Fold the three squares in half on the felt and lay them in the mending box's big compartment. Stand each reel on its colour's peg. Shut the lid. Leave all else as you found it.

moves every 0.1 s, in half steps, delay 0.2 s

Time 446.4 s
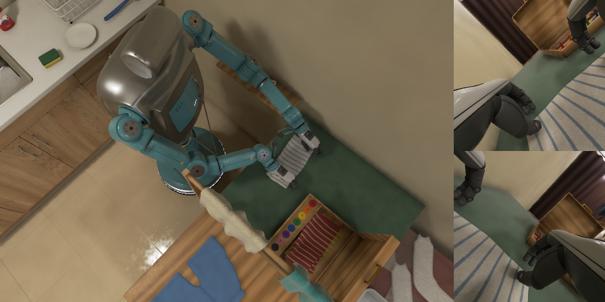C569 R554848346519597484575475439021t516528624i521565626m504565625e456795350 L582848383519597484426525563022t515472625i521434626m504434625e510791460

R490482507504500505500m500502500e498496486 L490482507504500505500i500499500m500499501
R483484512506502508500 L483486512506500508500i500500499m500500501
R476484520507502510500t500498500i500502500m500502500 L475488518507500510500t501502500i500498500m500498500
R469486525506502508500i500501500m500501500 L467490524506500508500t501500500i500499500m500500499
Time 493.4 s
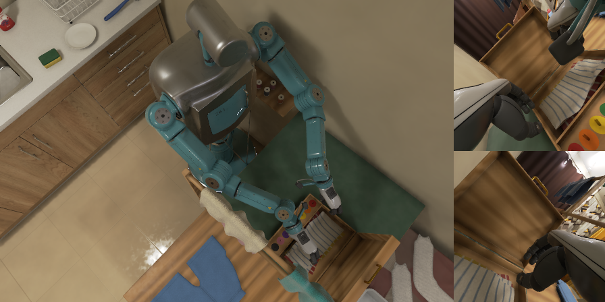C569 R563824273522591464547458423029t515525624i521569625m504569625e475785341 L584824318510599488440516578030t515476624i521431625m504431625e564779417

B453487515
L500500500 B463489511
Le504492501 B476493507
B490497504
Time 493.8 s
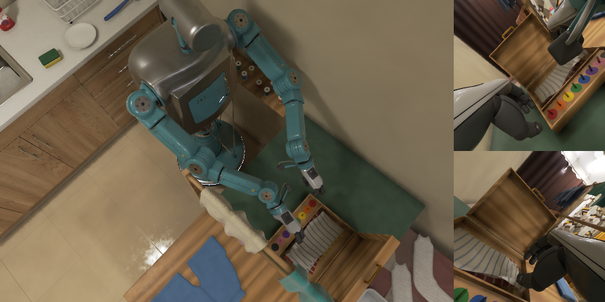C569 R550824291524590465551457425029t515525624i521569625m504569625e460785353 L569824337511599488436516575030t515476624i521431625m504431625e546779433

B495495509
B490488521
B480478536
B471469549
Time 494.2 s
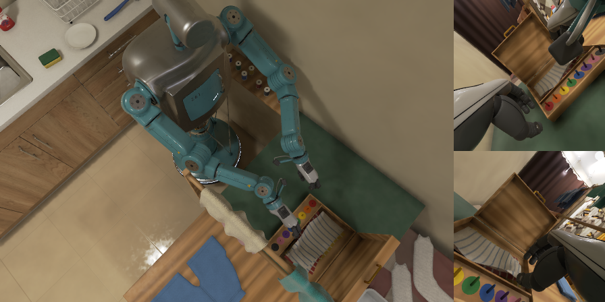C569 R552825294524591466554458427029t515525624i521569625m504569625e458784354 L569825341511599489433516573030t515476624i521431625m504431625e542778438

B465462560
B463457566
B462456569
B462456569
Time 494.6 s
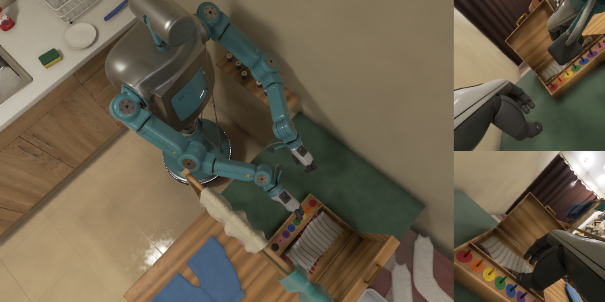C569 R556824317531591471567458439029t515525624i521569625m504569625e453784357 L563824366513599491420516558030t515476624i521431625m504431625e520778454

B464459565
B468464557
B474472546
B482480533
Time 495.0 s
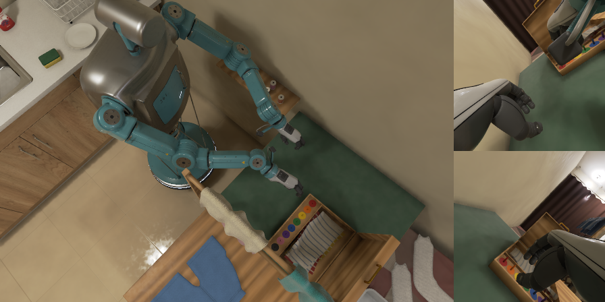C569 R555824336536591477576458451029t515525624i521569625m504569625e446784358 L553824386515599493411516544030t515476624i521431625m504431625e493778467

B490489518
hold
hold
hold
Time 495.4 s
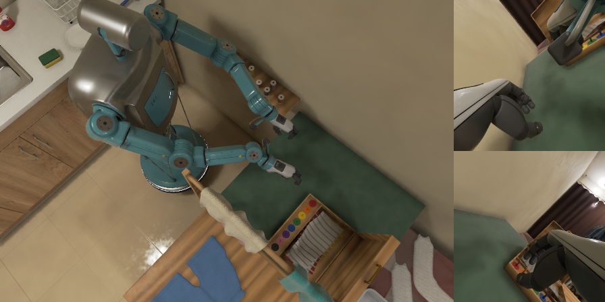C569 R554824344537591479580458457029t515525624i521569625m504569625e444784358 L549824393515599494409516538030t515476624i521431625m504431625e484778469

hold
hold
hold
hold
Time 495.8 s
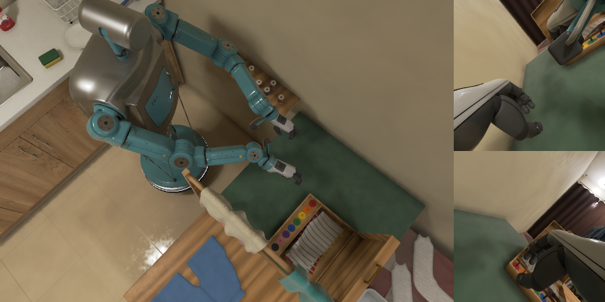C569 R554824344537591479579458456029t515525624i521569625m504569625e444784358 L550824393515599494409516538030t515476624i521431625m504431625e484778469

R491494500501500502500t500499500i500501500m500501500 L461506516501500502500
R481488503502498504500 L423510531502500504500
R477486503503498505500 L409516538502500504500
R476486501503498505500t501498500i500501500m500501500 L413520536503500505500
R476488501503498505500 L419526535501500506500e485526553
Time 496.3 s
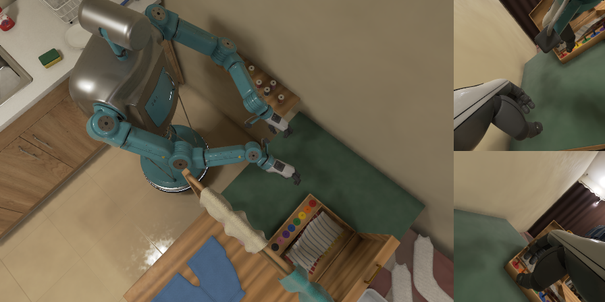C569 R552823344536591480581459457031t515524624i521570626m504570626e442788356 L539826397514599495409515538030t515476624i521431625m504431625e482784480

R476486501503496505500i500501500m500501500 L428530535501500506500
R476486501t500499500 L437532535504500507500
R475486499502498504500i500501500m500501500 L446534535504500507500
R476488501503498505500 L457538534503498505500
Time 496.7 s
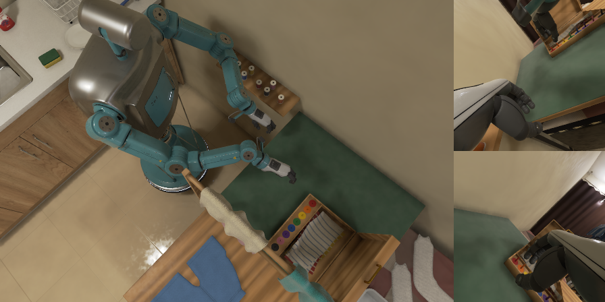C569 R546819345533593483583463458033t515523624i521571626m504571626e438791352 L521832406510599496408510538030t515476624i521431625m504431625e478789490

R476488501501498506500t500499500i500501500m500501500 L464546534503496505500
R473488500503498505500e487504475 L471554531501494506500
R473488500503498505500t500499500i500501500m500501500e487500466 L474562527502494508500
R472488499503498505500e487500471 L477570525504494507500
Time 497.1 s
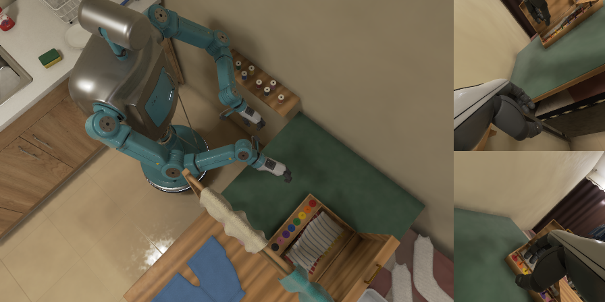C569 R540817345530594485585467459035t515522624i522572626m504572626e434793349 L513842413506600497407506536030t515476624i521431625m504431625e474794496

R473488500503498505500t500499501i500501500m500501500e486500473 L479574524503494505500
R473488500503496505500e487500475 L479578524501494506500
R473488500503496505500t500499500i500501500m500501500 L480580526501494506500
R470490500503498505500 L480580526503494505500e477518503
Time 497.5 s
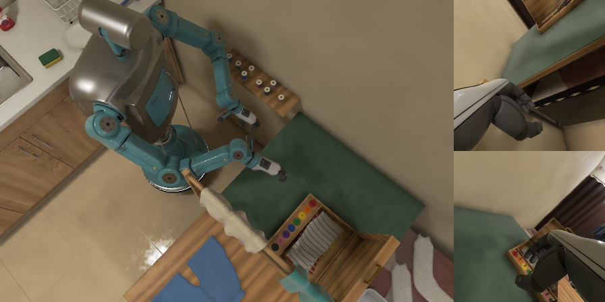C569 R535814345527595487586470460037t515521625i522573626m504573626e431794343 L509855418501600499405502532030t515476624i521431625m504431625e469799499

R470490500503498505500t500499500i500501500m500501500 L477578525503494505500e479516502
R470492500503498505500t500499500 L474574529503494505500
R470492500503498505500 L472570533501492506500
R470490500501498506500 L469568536501490506500
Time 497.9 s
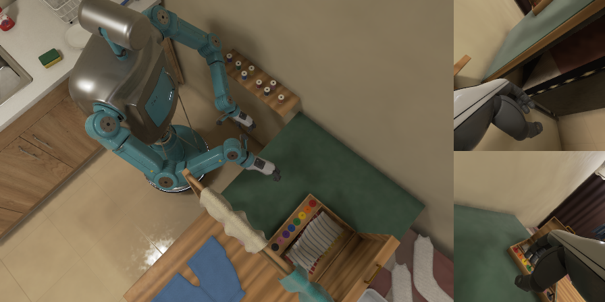C569 R528812345523597490588474461039t515520625i522574626m504574626e428795340 L503874425496600501404496527030t515476624i521431625m504431625e463803499

R470490500501498506500 L464566539501488506500
R470492498502498504500 L461566543501486506500
R468492499502498504500 L459566546499484507500
R468492499503496505500 L453564549499484507500e471512513
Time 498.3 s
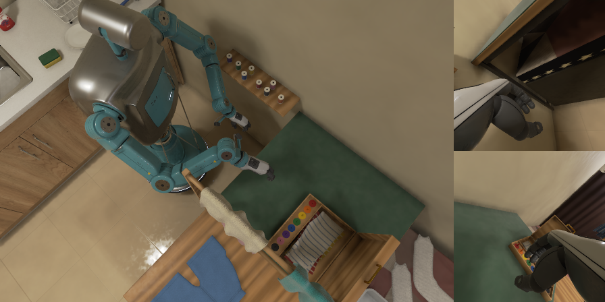C569 R521810345520597491590478462039t515519625i522574626m504574626e425796337 L496889433491600502402491519030t515476624i521431625m504431625e456807501

R468492499501496506500 L452564552502486508500e472512515
R467492497501498506500 L452564554502486508500e469514514
R465492498503498505500 L450560555500486509500e464512514
R465490498502498504500 L449554558501486506500e465508516
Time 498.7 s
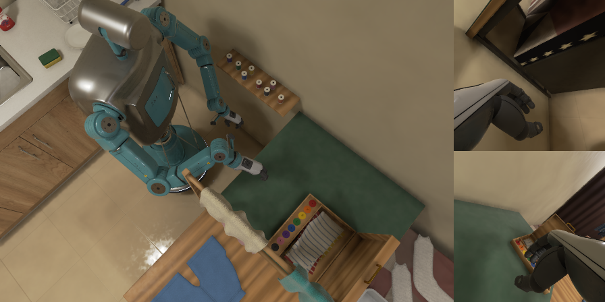C569 R515808345518598492591481464039t515519625i522574626m504574626e421797334 L487901443486599501401486509030t515476624i521431625m504431625e450810504

R465492498502498504500t500499500i500501500m500501500 L446552557501484506500
R465494498501498506500 L446548557501484506500
R464494496501496506500 L449540558500486509500
R462492497503496505500 L450534560500484509500
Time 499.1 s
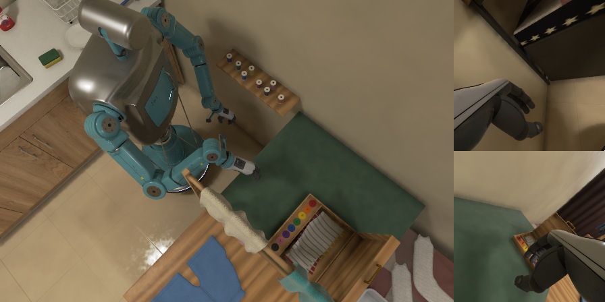C569 R506806345514599494592485465041t515519625i522575626m504575626e417798331 L474914457480598499402480496030t515476624i521431625m504431625e442812508

R462492497503498505500 L450532560499480507500
R462494497501498506500 L449530562499478507500
R461494495500498504500 L450528564497480508500e477496525
R461494495502498504500 L449524567497480508500e478494527
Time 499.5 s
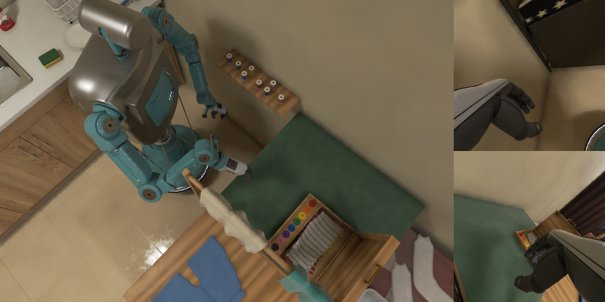C569 R499805344511599496594488467041t515519625i522575626m504575626e413798328 L464920468475597496405474485030t515476624i521431625m504431625e435813512

R461494495503498505500 L447522568497478508500e474494527
R461494495503498505500 L447518568497478508500e472492528
R462496497501496506500 L453514565499480507500e475492526
R477496499 L471508540
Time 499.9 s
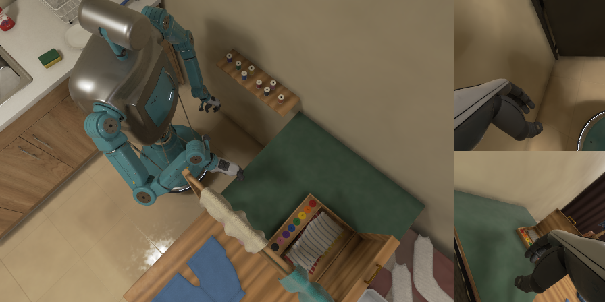C569 R490804343508600497595491469041t515519625i522575626m504575626e408798325 L453926482470595490410468470030t515476624i521431625m504431625e430811518

L489502514
L499500503
hold
hold
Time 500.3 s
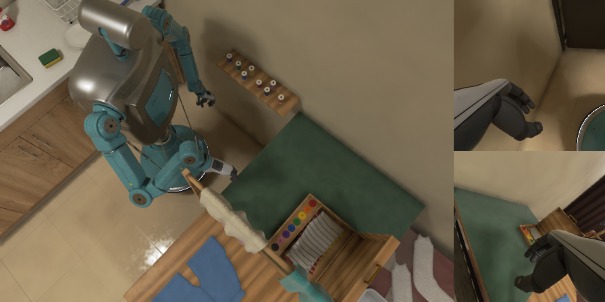C569 R486803343506600497595493470041t515519625i522575626m504575626e406798324 L447927489468594487413466465030t515476624i521431625m504431625e428810521

hold
E494501
E475504
E446509
E414514
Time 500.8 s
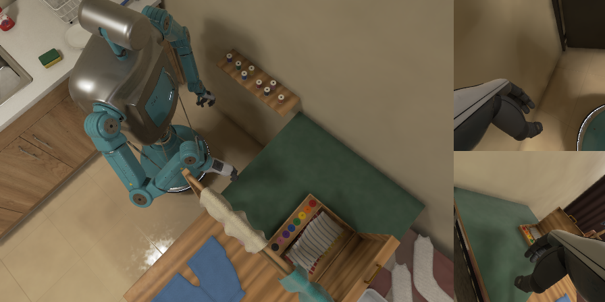C569 R486803343506600497595493470041t515519625i522575626m504575626e407798324 L447927489468594487413466465030t515476624i521431625m504431625e428810521

E386518
E364522
E350524
E347525
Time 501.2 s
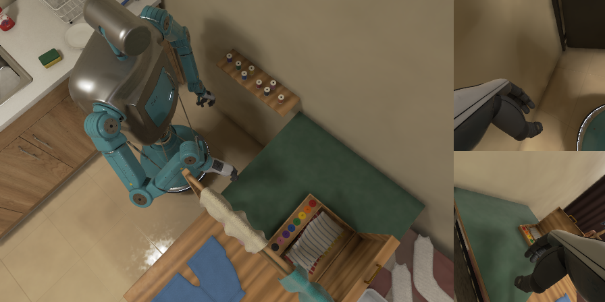C569 R486803343506600497595493470041t515519625i522575626m504575626e407798324 L448927489468594487413466465030t515476624i521431625m504431625e428810521

E353524
E369521
E394517
E425512
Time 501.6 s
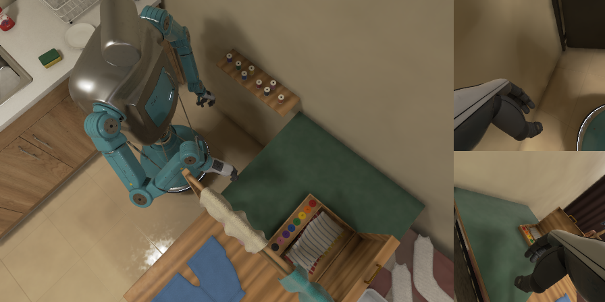C569 R486803343506600497595493470041t515519625i522575626m504575626e407798324 L448927489468594487413466465030t515476624i521431625m504431625e428810521

hold
hold
hold
hold
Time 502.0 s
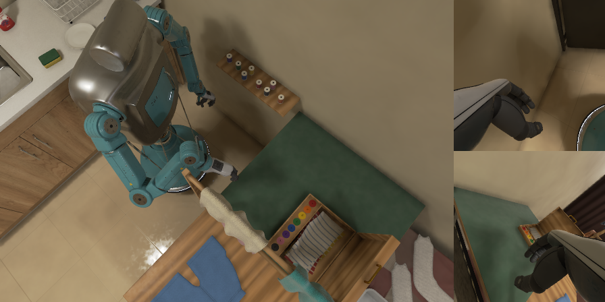C569 R486803343506600497595493470041t515519625i522575626m504575626e407798324 L448927489468594487413466465030t515476624i521431625m504431625e428810521

hold
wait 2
B501501501
B503503509
B506507522
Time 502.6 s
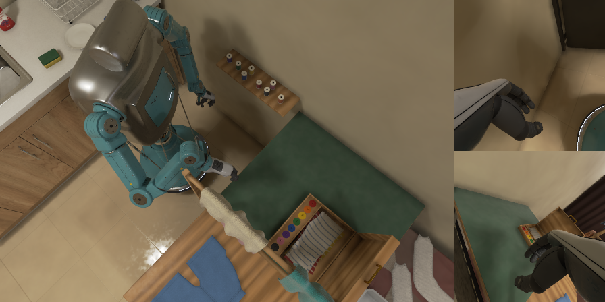C569 R487803344506600498595493470041t515519625i522575626m504575626e407798324 L448927490469594487413466464030t515476624i521431625m504431625e428810521

B510511536
B514515549
B516519559
B518521565
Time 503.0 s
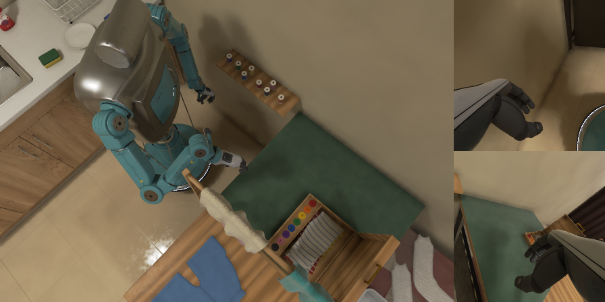C569 R503803360507600498598493482041t515519625i522575626m504575626e423798330 L446927500470594484418466454030t515476624i521431625m504431625e424810528

B519523570
B519523572
B519523571
B518522567
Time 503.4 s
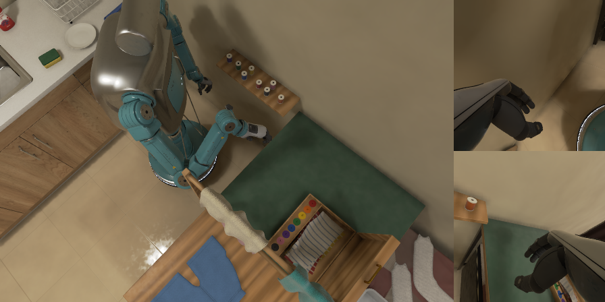C569 R524803390507600499600493501041t515519625i522575626m504575626e455798348 L442927517474594478428466439030t515476624i521431625m504431625e413810541

B516519561
B513516552
B511513540
B508509527
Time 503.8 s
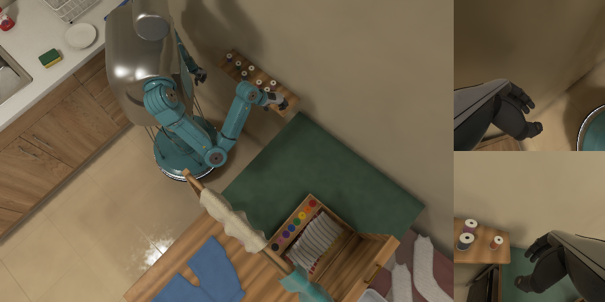C569 R540803426507600501597493521041t515519625i522575626m504575626e479798368 L433927534479594473442466426030t515476624i521431625m504431625e402810550

B504504514
hold
hold
hold
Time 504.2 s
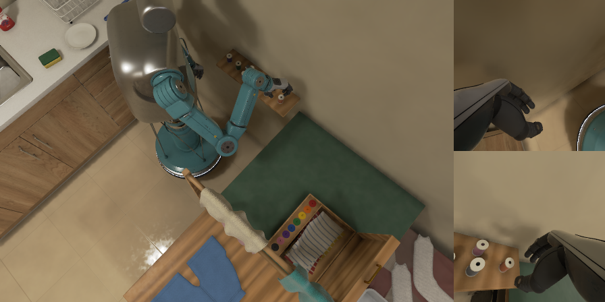C569 R542803433507600501597493525041t515519625i522575626m504575626e485798375 L432927536480594472445466424030t515476624i521431625m504431625e398810552

hold
hold
hold
R507510506t500499500i499501500
